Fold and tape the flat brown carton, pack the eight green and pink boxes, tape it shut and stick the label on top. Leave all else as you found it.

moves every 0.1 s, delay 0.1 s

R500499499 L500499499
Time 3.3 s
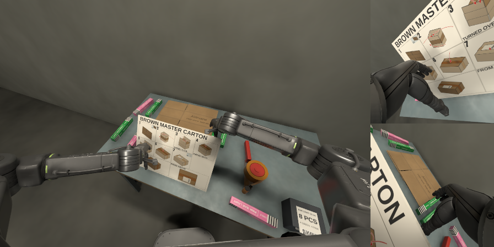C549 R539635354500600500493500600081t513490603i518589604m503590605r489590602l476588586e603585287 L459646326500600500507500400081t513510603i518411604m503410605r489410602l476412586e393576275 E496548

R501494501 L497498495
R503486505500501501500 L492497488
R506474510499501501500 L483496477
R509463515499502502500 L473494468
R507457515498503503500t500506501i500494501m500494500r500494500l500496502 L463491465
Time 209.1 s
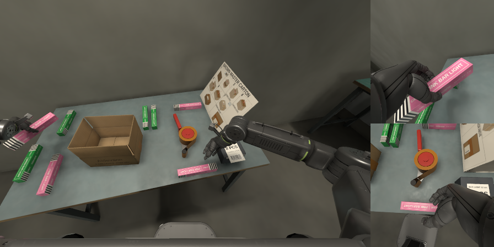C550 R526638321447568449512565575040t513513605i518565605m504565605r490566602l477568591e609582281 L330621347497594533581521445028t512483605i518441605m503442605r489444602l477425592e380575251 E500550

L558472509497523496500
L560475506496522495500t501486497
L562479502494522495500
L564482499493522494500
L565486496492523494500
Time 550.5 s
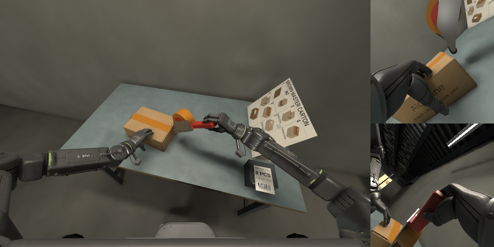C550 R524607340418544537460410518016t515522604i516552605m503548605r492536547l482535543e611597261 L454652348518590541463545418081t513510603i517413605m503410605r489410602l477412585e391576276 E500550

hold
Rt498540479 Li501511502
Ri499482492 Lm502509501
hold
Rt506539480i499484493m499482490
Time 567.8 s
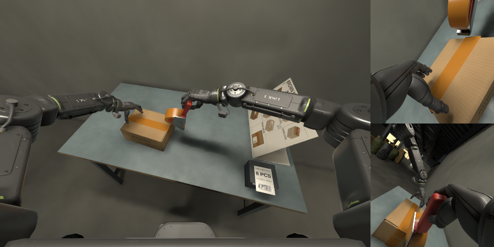C550 R504597355449585511420448528015t501522602i521548604m504551606r492536547l482535543e600556297 L432636377501600502437503423081t514509603i518411604m504410606r489410602l477412585e405554296 E500550

R493481509500502488500t516541478i497487495 L481476486
R497488505 L490486492
R500493502501500497500
Rt512541478i498484494
hold
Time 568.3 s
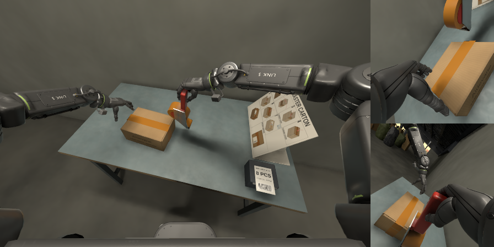C550 R501590359464593511412463530017t509522604i519551605m505551606r492536547l482535543e592540301 L425626372502600502437503423081t513511603i518411604m503411605r489410602l477412585e397549289 E500550

hold
R504500493502500503500 L505504503
R507503487503500507500t511541477m500485492 L510510508
R513506480505500512500 L518519514
R518509474506500516500 L523525519
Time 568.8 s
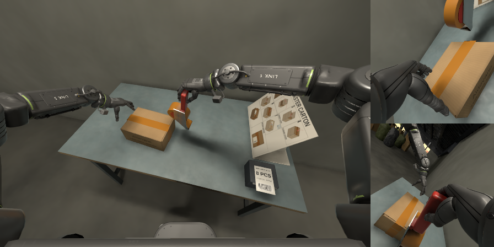C550 R502590357462592512413460529017t511522604i521551605m506550606r492536547l482535543e595541300 L426628373502600502437502423081t513511603i518411604m503411605r489410602l477412585e399550290 E500550

R521511469507500519500m497483491 L523527519
R522513467508500520500 L520525516
R521514468508500521500i496483493m499486493 L514522510
R520517470508500521500i496482492m503494497 L508520504
R519523477508500521500 L503519501
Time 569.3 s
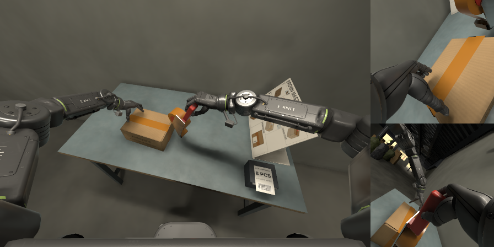C550 R509595345439577520427436524016t519521604i521552605m502546604r492536547l482535543e610565286 L434639381502600501436502423081t513511603i518411604m503410605r489410602l477412585e410561298 E500550

R518527483508500520500t500542477m499492496 L501518499
R517530488507500520500 L500517499
R515530490507500519500 L500516499
R512526493506501516500t498542477m501493496 L500510498
R508519495505501512500 L500507497
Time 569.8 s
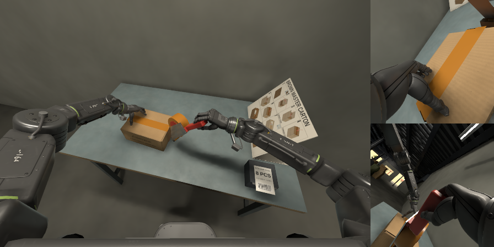C550 R516606338420554527449416517016t520521604i520552605m504546604r492536547l482535543e610593268 L435646382502600502436503423081t513511603i518411604m504411605r489410602l477412585e414568299 E500550

R503511498503500508500t497541478
Lt500499500
Lm500500501
Rt498541478m499490495
Lm500499502
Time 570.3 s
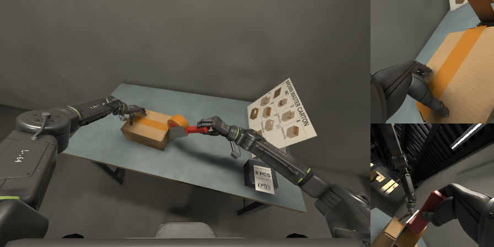C550 R518611338415544529458410514016t517521604i520552605m505548605r492536547l482535543e606601264 L435647383502600503437503423081t512512603i518411604m503411604r489410602l477412585e414569300 E500550

Lt500497501
hold
R498499501i497484494m500486493 Lt500497501
R497499502501500502500
Rt506540479m499484492
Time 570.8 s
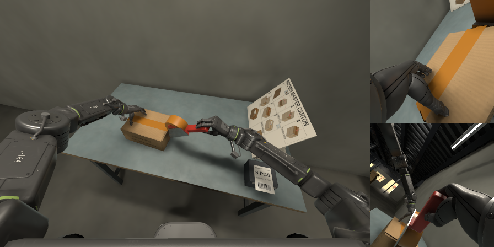C550 R518611338415544529458410514016t510522604i520551605m505551606r492536547l482535543e606601265 L435647383502600503437504423081t513511603i518411604m504410605r489410602l477412585e414569300 E500550

hold
Lt500496501
hold
hold
R500500506501500504500t509540479m500484491 Lt501495501
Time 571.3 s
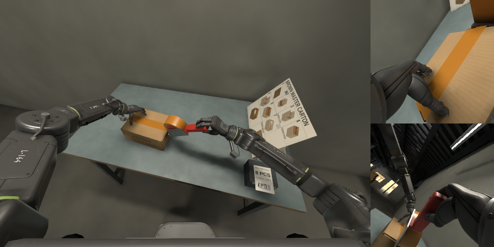C550 R517611338415544529459410514016t509522604i520551605m504551607r492536547l482535543e605601265 L435647383502600503437504423081t513512603i518411604m504410605r489410602l477412585e414569300 E500550

R500501512501499507500
R502501517501497512500 Lt501494501
R504500519500495516500
R505499521500494519500 Lt500496501
R504498522501493521500m499489494
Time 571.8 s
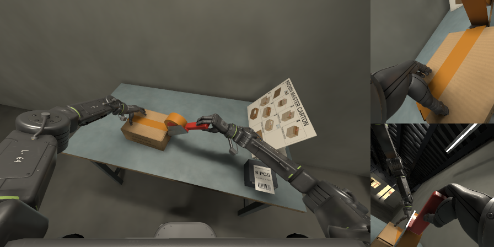C550 R518612343410535526467406513018t513519604i520550605m505548605r492536547l482535543e600604268 L435647383502600503437503423081t513510603i518411604m504410605r489410602l477412585e414569301 E500550

R502498519501494520500m499493496
R500499515502495518500m500498499 L500507499
R498501509502497514500t494545478i498485494m500502501 Lt501496501m500499500
R497505504t490545478i499487495m500493495
R496507500
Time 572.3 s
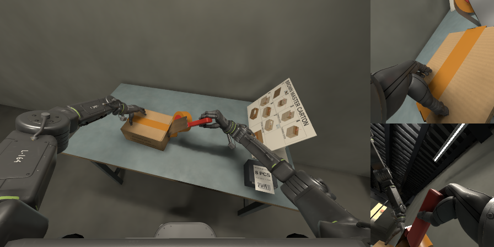C550 R521611350403516518487402513016t527517604i518550604m505541602r492536547l482535543e589606276 L435647383502600503437504423081t513511603i518411604m504411605r489410602l477412585e414569301 E500550

R495509499503501505500t487545478i501486495
R494510499503501505500m501499499
R494510499
R494510499t486545478i499488496
R494510499503501505500
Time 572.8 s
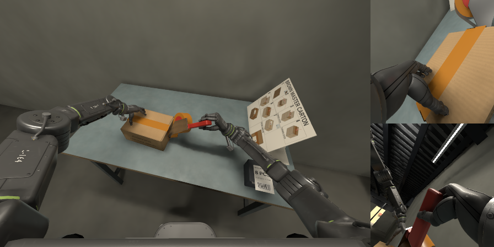C550 R521615350402513517489401513014t527517604i520550604m504538599r492536547l482535543e586608276 L434647383502600503437503423081t513510603i518411604m503410605r489410602l477412585e414569301 E500550

R494510499
R494508499503501504500
R490502501502500500500 Lm499500501
R484494503500500496500
R477485507498500490500t486544478
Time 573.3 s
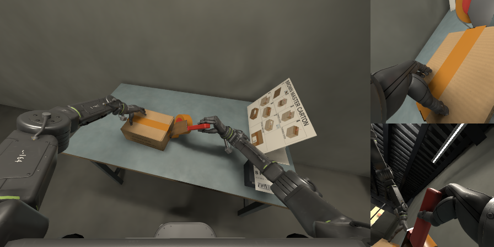C550 R520619349402512518490401513015t526518604i520551605m505539599r492536547l482535543e584609277 L435647383502600503437503423081t513510603i518411604m504410605r489410602l477412585e415569301 E500550

R471478510496500486500
R467474511496500483500
R467474511496500482500 Lm499501501
R476475508497501481500t486544479
R486477504498501481500
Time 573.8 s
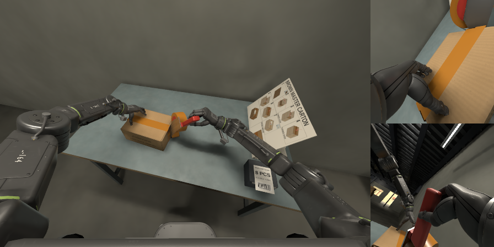C550 R508612353409538515465409521016t525518604i520551605m505540600r492536547l482535543e590602281 L435647383502600503437503423081t513510603i518411604m504410605r489410602l477412585e415569301 E500550

R494479501499502480500m499492496
R496479500499501479500t490543479m499489493 L500505498m499501502
R497479500499501479500t492542479m498486491 L499498497
R497479500499501479500t495541480i497488496m499482489 L498489494
R495476505499501479500t499540481i498490496m499480487 L493474490
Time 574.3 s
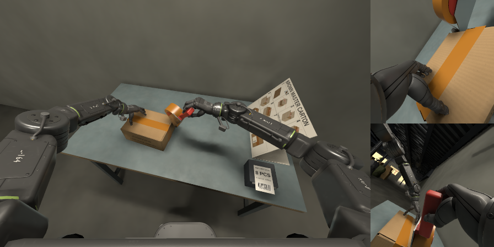C550 R504604354426566514438426526017t508520604i521550605m504549604r492536547l482535543e599584289 L435646382502600503436503423081t513509603i518411604m503410606r489410602l477412585e414568300 E500550

R492471509499501478500t505539482i498493497m497478486 L487459484t500501500m500500499
R489467512499501479500t513537484i499497499m497477484 L480454479t499503500
R489467515500502480500t516535485m497476483 L475458477
R491473514500502483500t518535485 L476467481t500502500
R494479512500502487500t518536485m497475482 L482476486
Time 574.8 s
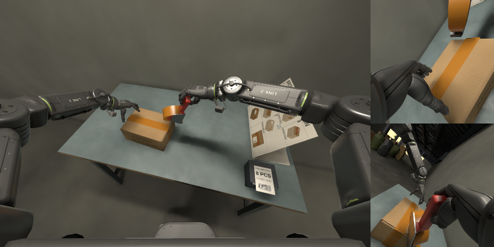C550 R501594357452587512418451529012t496524601i520546603m507551605r492536547l482535543e597553299 L429632376501600503437503423081t513510603i518411604m503410606r489410602l477412585e402554293 E500550

R497487506t519536484i499496498m497474481 L490486491
hold
R501496499501500500500t517538482i498493497
R501497498501500500500
R501498498i498489496
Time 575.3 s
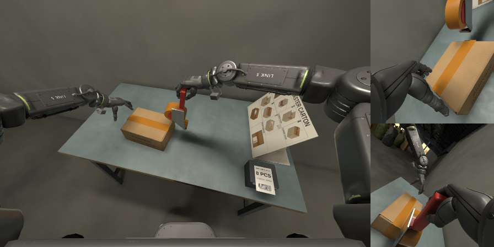C550 R500589361463592512413461530016t508522604i520550605m506551605r492536547l482535543e592542302 L424626372502600502437503423081t513511603i518411604m503410606r489410602l477412585e397549289 E500550

hold
R501499498500500500500
hold
R501496499 L501496499
R501489499501500500500e499496501 L501490499e502493503
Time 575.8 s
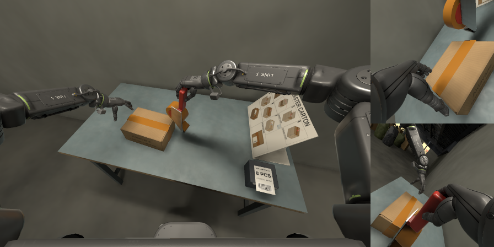C550 R500589361464592511413462531016t516521604i521552605m505548604r492536547l482535543e591542302 L424626372502600502437503423081t513511603i518411604m503410606r489410602l477412585e397549289 E500550

R501480498e498486502 L501481498e502484503
R501472498t502539481m498477480e499478501 L501473498e502476502
R501468497e498474501 L501469497e501473502
R501470498e498476501 L501471498e502476502
R501474498e499480501 L501475498e502479502
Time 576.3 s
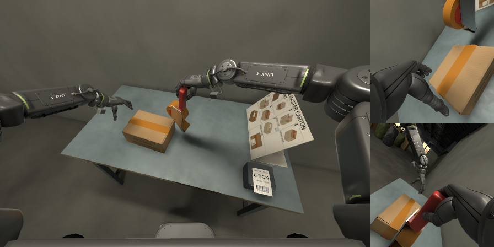C550 R500588361464593512413462530016t517521604i521552605m505547603r492536547l482535543e591541302 L424625372502600502437503423081t513511603i518411604m503410606r489410602l477412585e397548288 E500550

R501481499e498483502 L501482499e503484503
Rt500539481m499478482e499493502
hold
R501498498500500500500
hold
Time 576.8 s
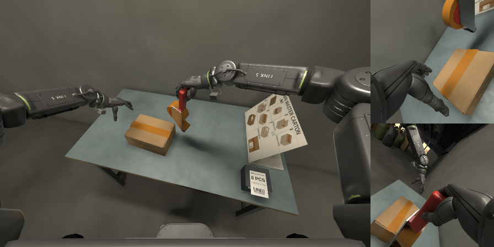C550 R500590361464593512413462530016t517521604i521552605m505547603r492536547l482535543e591543302 L424626372502600502436502423081t513511603i518411604m503410606r489410602l477412585e397549289 E500550

Rt499539481m499478482
hold
B501501501
B504506505
B510513511
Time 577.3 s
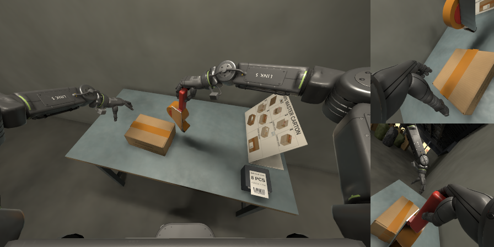C550 R500589361464593511412463531016t517521604i521552605m505547603r492536547l482535543e591543302 L424626372502600502436503423081t513511603i518411604m503410606r489410602l477412585e397549289 E500550

Rt498539482i498488496 B516522518
B521529524
B525536529
B529542534
B533547539
